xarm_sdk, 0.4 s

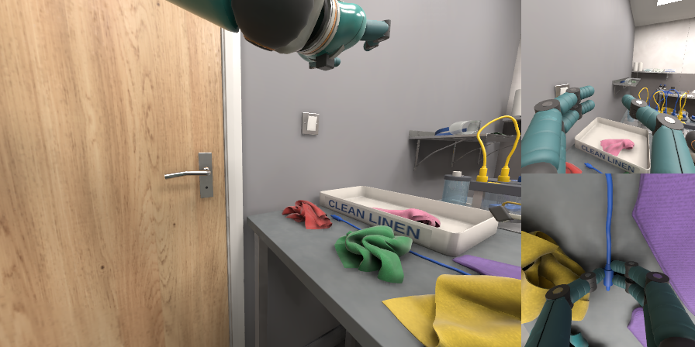R 519 -343 16, -13 14 -98, 62 -76 -19, 7, tips 0 -13 144, 12 11 145, -12 12 145. L 572 -51 418, 87 -45 20, -45 -89 -1, 39, tips 0 29 145, 12 -27 147, -12 -27 147. Base. Camera 198 22 244, 96 24 -14, 24 -97 0
right.set_servo_cartesian([518.9, -343.5, 16.4, -169.1, 0.4, 39.2])
right.set_gripper_position(50)
right.move_thumb(0.0, -12.6, 144.2)
right.move_index(11.5, 11.4, 144.7)
right.move_middle(-11.5, 12.4, 144.8)
left.set_servo_cartesian([572.2, -51.3, 418.4, -4.1, -78.5, 156.9])
left.set_gripper_position(260)
left.move_thumb(0.0, 28.5, 145.5)
left.move_index(11.5, -27.5, 146.9)
left.move_middle(-11.5, -27.0, 147.0)
base.move(0.0, 0.0, 0.0)

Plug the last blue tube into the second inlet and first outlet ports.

right.set_servo_cartesian([524.6, -352.3, 16.7, -178.5, 0.6, 39.2])
right.set_gripper_position(0)
right.move_thumb(0.0, -3.6, 140.7)
right.move_index(11.5, 6.8, 143.5)
right.move_middle(-11.5, 6.0, 143.4)
left.set_servo_cartesian([572.4, -51.4, 418.7, -4.1, -78.5, 157.0])
left.set_gripper_position(263)
left.move_thumb(0.0, 28.9, 145.4)
left.move_index(11.5, -27.6, 146.8)
left.move_middle(-11.5, -27.1, 147.0)
